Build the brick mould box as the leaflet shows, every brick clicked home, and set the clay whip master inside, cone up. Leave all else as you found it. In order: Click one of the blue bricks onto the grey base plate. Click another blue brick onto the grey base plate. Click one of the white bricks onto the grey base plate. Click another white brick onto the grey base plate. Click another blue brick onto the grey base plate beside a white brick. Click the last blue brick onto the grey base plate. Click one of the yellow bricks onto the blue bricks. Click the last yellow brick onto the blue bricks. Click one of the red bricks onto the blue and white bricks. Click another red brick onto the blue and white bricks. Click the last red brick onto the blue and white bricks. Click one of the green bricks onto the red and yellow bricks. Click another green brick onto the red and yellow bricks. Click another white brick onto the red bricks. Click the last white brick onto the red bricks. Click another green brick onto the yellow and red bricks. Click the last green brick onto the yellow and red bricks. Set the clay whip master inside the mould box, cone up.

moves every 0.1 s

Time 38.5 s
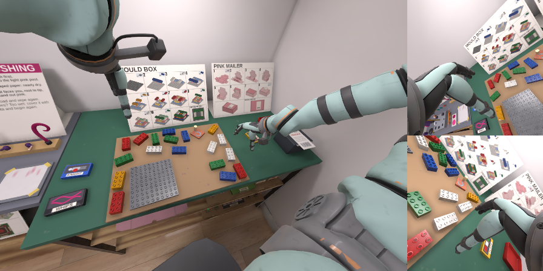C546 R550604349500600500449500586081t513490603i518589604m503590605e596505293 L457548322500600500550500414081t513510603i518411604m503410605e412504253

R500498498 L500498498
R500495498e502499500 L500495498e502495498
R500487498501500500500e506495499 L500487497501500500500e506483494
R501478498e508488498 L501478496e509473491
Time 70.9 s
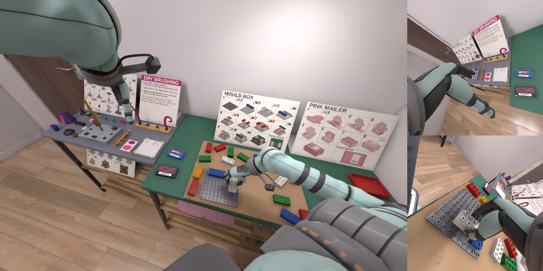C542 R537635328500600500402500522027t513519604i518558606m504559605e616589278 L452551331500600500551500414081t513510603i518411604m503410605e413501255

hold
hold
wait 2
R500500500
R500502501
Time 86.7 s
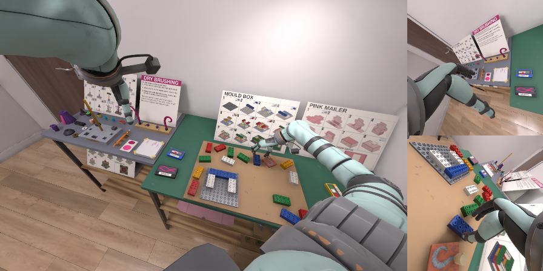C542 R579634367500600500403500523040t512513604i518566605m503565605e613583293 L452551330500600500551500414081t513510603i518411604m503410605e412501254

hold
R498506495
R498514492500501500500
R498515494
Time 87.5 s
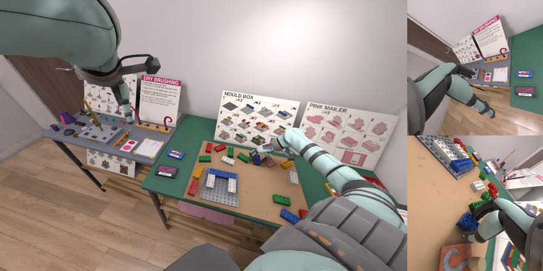C542 R578643365500600499403500524038t512514604i518565605m503565605e611588292 L452551330500600500551500414081t513510603i518411604m503410605e412501254

Rm500496500
Rt500505500i500496500m500496500
Rt500504500i500496500m500496500
Rt500499500i500496500m500496500
R500499499t500501500i500499500m500501500
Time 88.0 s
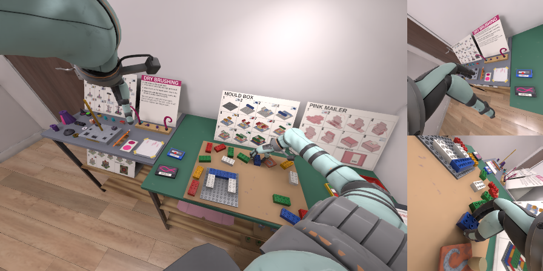C542 R578644366500600500403500524029t512518605i518560605m503560605e611588292 L452551330500600500551500414081t513510603i518411604m503410605e412501255

Rt501506499i500498500m500500499
R500498498t501512497i500496499m500499499
R499494498i500495499m500497500
R499489499t501511498i500494499m500496500
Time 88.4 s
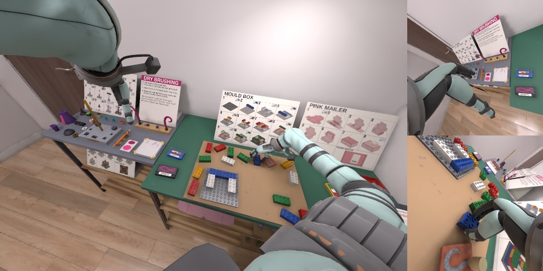C542 R578643365500600500403500524028t513520604i518560605m503561605e611588292 L452551330500600500551500414081t513510603i518411604m503410605e412501255

R500484499t501509498i500493498m500495499
R498481497500499500500
R490483491500493500500
R481485485501486500500
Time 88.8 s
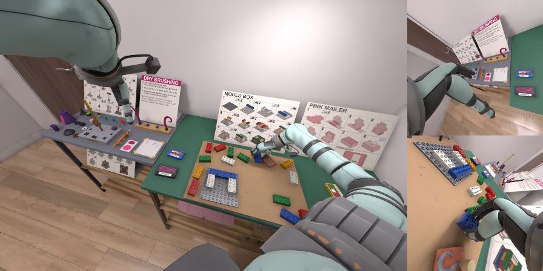C542 R576636364500600500402500519027t513520604i518560605m503560605e613584292 L452551330500600500551500414081t513510603i518411604m503410605e412501255

R472488478500479500500
R464491472500473500500
R459494468500469500500
R456496466499467501500
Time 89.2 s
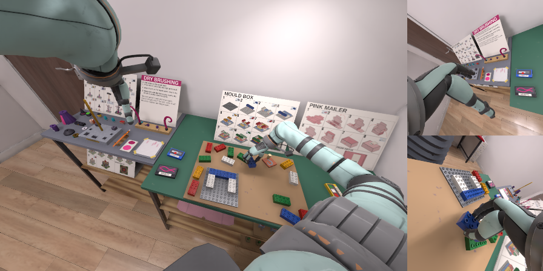C542 R561633353501600501402501481027t513520604i518559605m503560605e612583294 L452551330500600500551500414081t513510603i518411604m503410605e412501255

R456498466499467501500
R456499466499467500500
R456498466500467500500e481510522
R456498466500467501500
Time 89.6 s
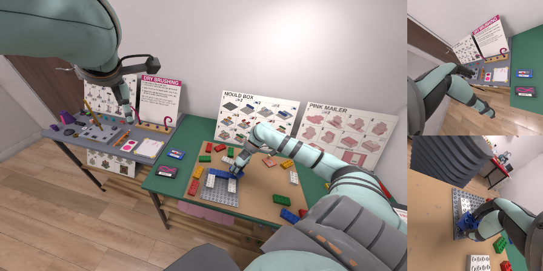C542 R542633339501600501423501437027t513520604i518559605m503560605e607585303 L452551330500600500551500414081t513510603i518411604m503410605e412501255

R456498465499467501500
R456498466499468500500
R461498470500471500500
R467498475500476501500
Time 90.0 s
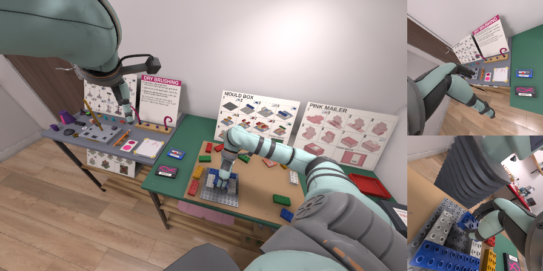C542 R524633325501600500460501408027t513520604i518559605m503560605e594589314 L452551330500600500551500414081t513510603i518411604m503410605e413501254

R477500482499483501500
R486502489499490501500
R493502494500495501500t500510498e490509501
R498502497
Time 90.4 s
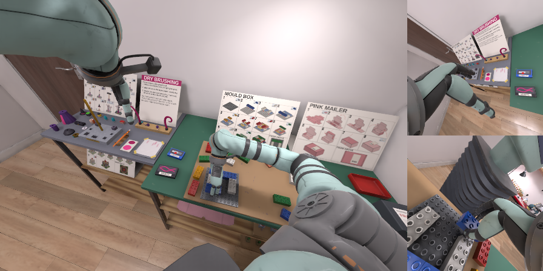C542 R517634320500600500478500403027t513520604i518559605m503560605e587592318 L452551330500600500551500414081t513510603i518411604m503410605e413501254

R500502498
R500501499
hold
R499499499
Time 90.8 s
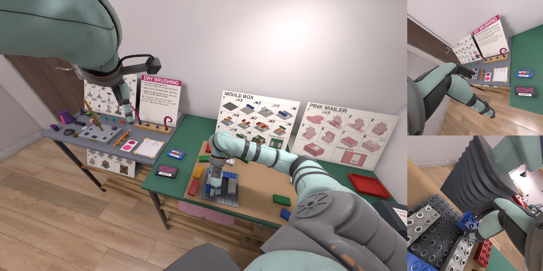C542 R517635320499600500478500403027t513520604i518559605m503560605e586594318 L452551330500600500551500414081t513510603i518411604m503410605e413501255

hold
hold
hold
R500505499
R500511499
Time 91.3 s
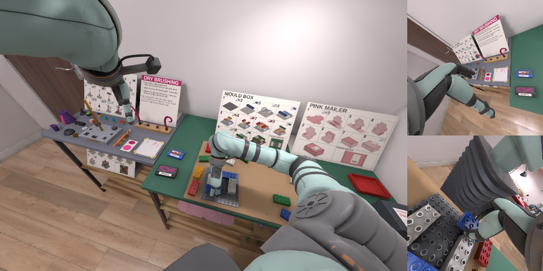C542 R517636320499600500478500403027t513520604i518559605m503560605e586594317 L452551330500600500551500414081t513510603i518411604m503410605e413501255

R500511499
R501508500
R501505500
R500503499
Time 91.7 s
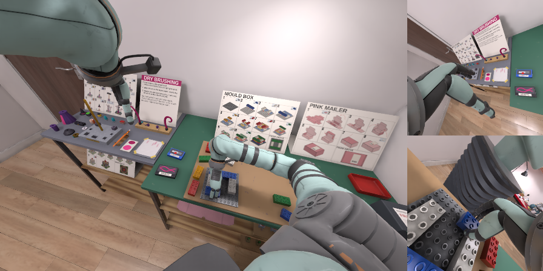C542 R517641321499600500478500403027t513520604i518559605m503560605e586597316 L452551330500600500551500414081t513510603i518411604m503410605e413501255

R499502498
R499501499
R499501499500499499500
hold
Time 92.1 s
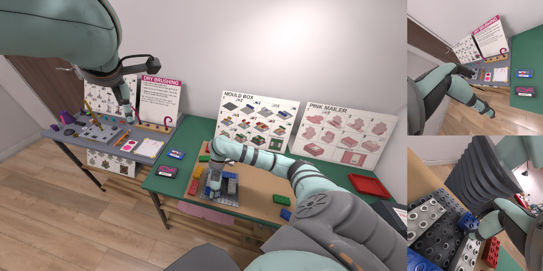C542 R517642321500600500478500402027t513520604i518559605m503560605e585597316 L452551331500600500551500414081t513510603i518411604m503410605e413501255

R499501499500500500500
hold
hold
R500502498
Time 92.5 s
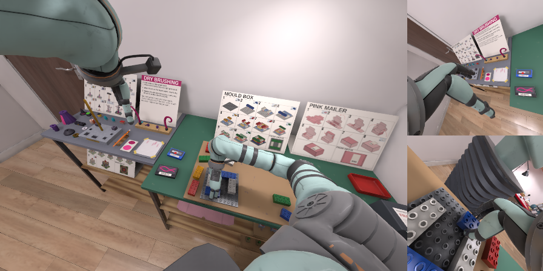C542 R517642321500600500478500402027t513520604i518559605m503560605e585597316 L452551331500600500551500414081t513510603i518411604m503410605e413501255

Rt499508499i499496500m500497500
Rt500503500i500499500m500499500
R499500499t500499500i500501500m500501500
R499498499i500501500m500502500
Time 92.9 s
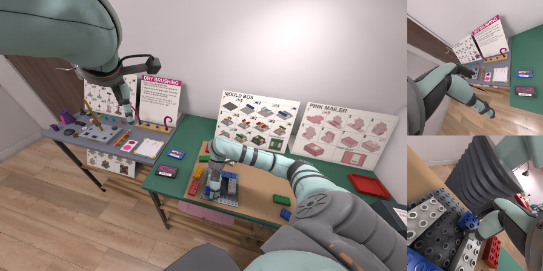C542 R517642321500600500478500402030t513518604i518560605m503560605e585597316 L452551331500600500551500414081t513510603i518411604m503410605e413501255

R500496499t500498500i500502500m500502500
R500489498t500498500i500502500m500503500
R499482496t500496500i500504500m500504500
R494486487t500496500i500503500
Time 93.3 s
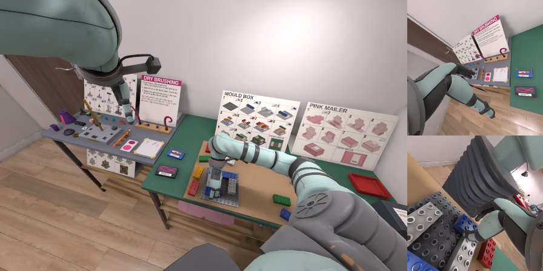C542 R517637320500600500478500402036t513515604i518563605m503564605e586595317 L452551330500600500551500414081t513510603i518411604m503410605e413501254

R490494479
R492498484i500502500m500501500
R497500493t500499500m500501500
R500502498
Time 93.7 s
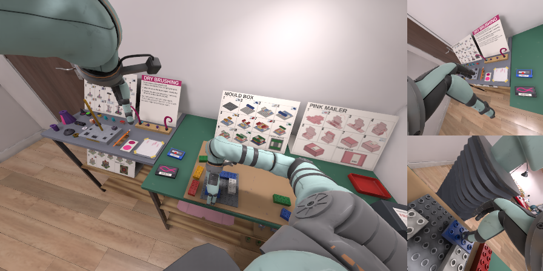C542 R514637315500600500478500402040t513513604i518566605m503566605e585596317 L452551330500600500551500414081t513510603i518411604m503410605e413501255

R500504499
R500507499e497508495
R500509499
R500512499
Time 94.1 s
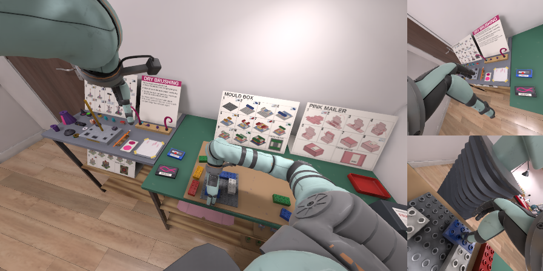C542 R514640315500600501478501402041t513512604i518566605m503566605e584598316 L452551331500600500551500414081t513510603i518411604m503410605e413501255

R500513499
R501513500
hold
Rt498502501
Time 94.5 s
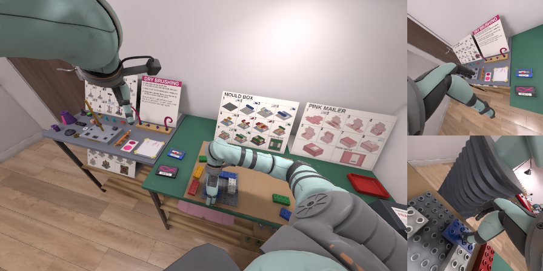C542 R514640316500600503478503402042t514511603i518566605m503566605e584598317 L452551331500600500551500414081t513510603i518411604m503410605e413502256

hold
Rt498502502
hold
R501513500t497502502
R501514500
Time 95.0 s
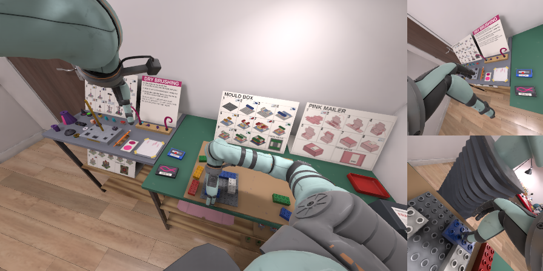C542 R514640316501600504478504403042t514511605i518566605m503566605e584598317 L452551331500600500551500414081t513510603i518411604m503410605e413502256

R501500501500500500500i500501500m500501500
hold
hold
R500500499t498498499
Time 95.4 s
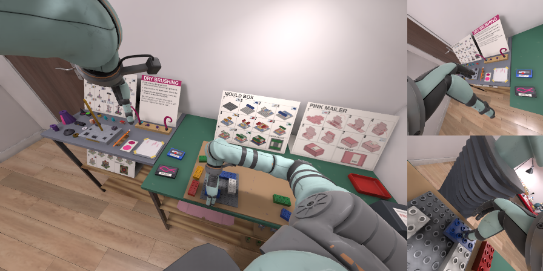C542 R514639315501600505478505403039t512515606i518566605m503567605e585598316 L452551331500600500551500414081t513510603i518411604m503410605e413501255

hold
Rt498496499
R500500499498500500500m500499500 L499500499
R500500499496500501500t499498500
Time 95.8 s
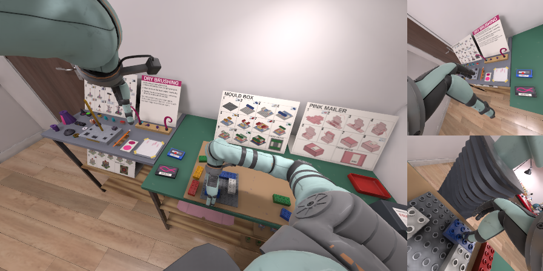C542 R514639315500600503478503403041t512513604i518567605m503567605e584598316 L452551331500600500551500414081t513510603i518411604m503410605e413501255

R500498499495499501500t499498500
R500494498t499498500
R503490498499500500500t499497500m500501500
R513489496500502500500t501499500
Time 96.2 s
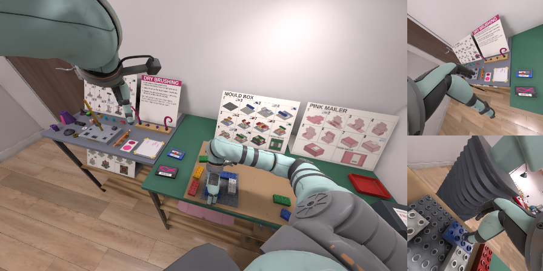C542 R515637314500600499478499402043t511511604i518567605m503566605e585596316 L452551331500600500551500414081t513510603i518411604m503410605e413501254

R524490494500504500500
R536494492500506500500
R545497490500507500500e541485470
R550499489499508500500e543482463
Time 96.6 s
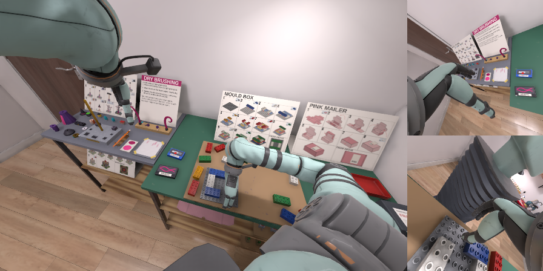C542 R532635311499600499469499405043t512511604i518567605m503567605e600590307 L452551330500600500551500414081t513510603i518411604m503410605e413501255

R552499489499508499500e541477460
R552499489500508499500e537474458
R552499489500508499500e532476455
R552499489500508499500e526481452
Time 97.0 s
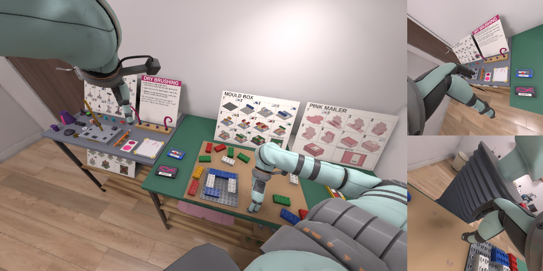C542 R555635306499600499457498410043t512511604i518567605m503567605e617579288 L452551331500600500551500414081t513510603i518411604m503410605e412501255

R553499489500508499500
R553499489500508499500
R552499489500508499500
R546499490500507499500
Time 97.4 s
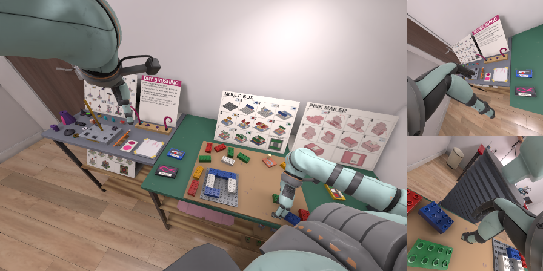C542 R578635302498600499446498416043t512511604i518567605m503567605e624572267 L452551331500600500551500414081t513510603i518411604m503410605e412501255

R537499491500506499500
R526499494500504499500
R516499496500502499500
R507499498
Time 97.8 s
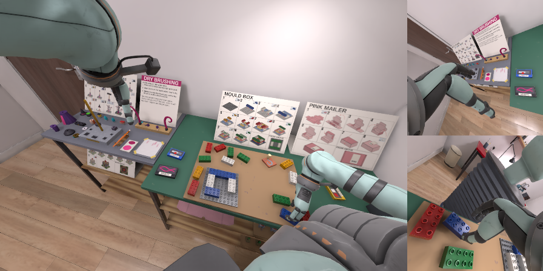C542 R588635300499600499442499419043t512511604i518567605m503567605e625569258 L451551331500600500551500414081t513510603i518411604m503410605e412502255

hold
hold
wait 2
R499506499
R499513499501501499500
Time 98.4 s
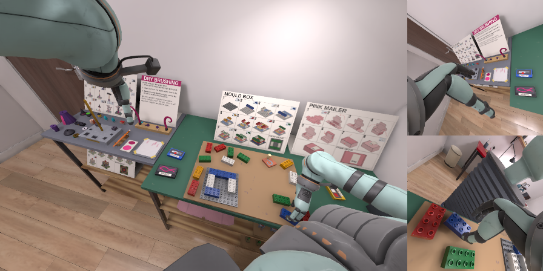C542 R588636300499600499442499419043t512511604i518567605m503567605e625570258 L451551331500600500551500414081t513510603i518411604m503410605e412501255

R500514499e496516498
R500513499
R499510499
R500506498t500503500i500498500m500497500
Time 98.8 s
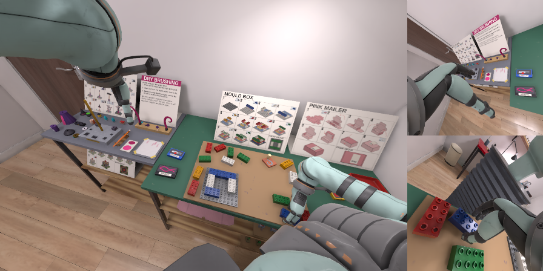C542 R588642300500600500441500419043t512511604i518567605m503567605e623576257 L451551331500600500551500414081t513510603i518411604m503410605e412502255

R500503498t500505500i500496500m500495500
R500501499t500505500i500496500
Rt500505500i500496500m500495500
Rt500504500i500496500m500495500
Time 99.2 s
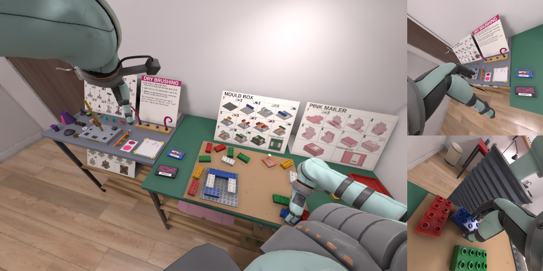C542 R588644300500600500441500419034t512516605i518562605m503562605e623577257 L451551331500600500551500414081t513510603i518411604m503410605e412502255

Rt500504500i500496500m500495500
Rt500504500i500496500m500495500
Rt500499500m500501500
Rt500503499i500501500m500499499
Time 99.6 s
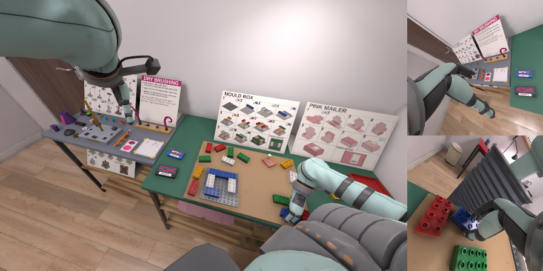C542 R588644300500600500441500419029t513517605i518559605m503559606e623576257 L451551331500600500551500414081t513510603i518411604m503410605e412502255

R499495499t501507499i500498500m500498499
R499490499t501512498i500496499m500496499
R500485499t501512498i500494499
R498482499i499493499m500495499
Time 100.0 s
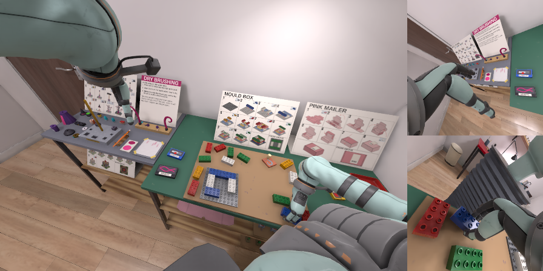C542 R588640300500600500441500419027t513519604i518559605m503559605e624574257 L451551331500600500551500414081t513510603i518411604m503410605e412502255

R489482501500498500500m501494499
R478485505500496500500
R466491509500493500500i500493498
R457495511500492501500
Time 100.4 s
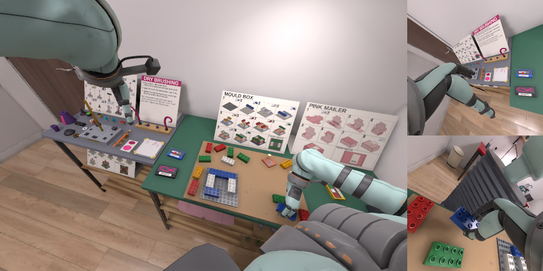C542 R579635303501600500446500416027t513519605i517559605m504559606e624571265 L451551331500600500551500414081t513510603i518411604m503410605e412502255

R453496512500491501500e491510544
R451496513500490500500e486512550
R449495513500490500500 L500498498
R449495513500491501500
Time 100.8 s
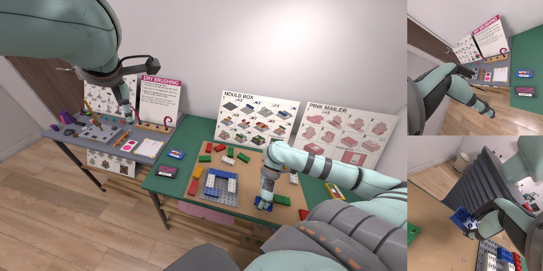C542 R558633309501600499459500409027t513519605i518559605m504558606e618575287 L452551331500600500551500414081t513510603i518411604m503410605e412501255

R449497513500491501500
R450498513501490501500e464524545
R455498512501491501500
R462498509500493501500
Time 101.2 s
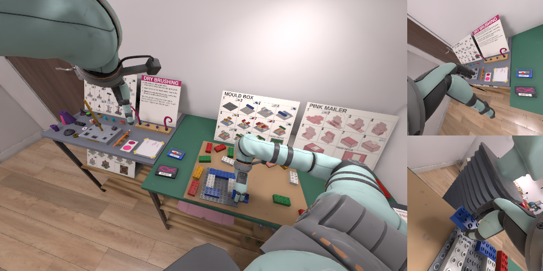C542 R537633315501600500473500404027t513519605i518559605m504558606e604583307 L452551331500600500551500414081t513510603i518411604m503410605e413501255

R473500506500495501500
R483502503
R492502500501499501500
R498502499
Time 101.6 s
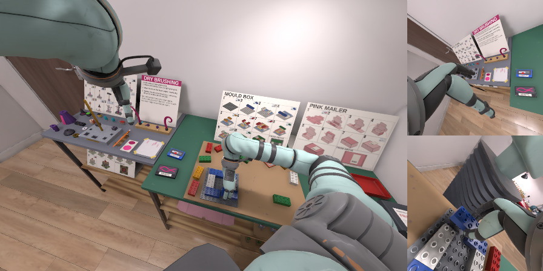C542 R529634317500600500478500403027t513519605i518559605m504558606e597587313 L452551331500600500551500414081t513510603i518411604m503410605e413501255

R500502499
R500501499
R500500499
hold
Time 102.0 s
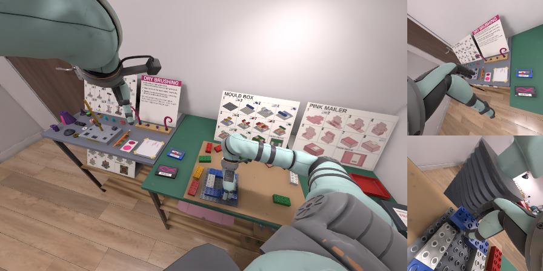C542 R529635317500600500478500403027t513519605i518559605m504558606e597588312 L452551331500600500551500414081t513510603i518411604m503410605e413501255

Rt499511497i500494499
hold
hold
R500500499500498500500
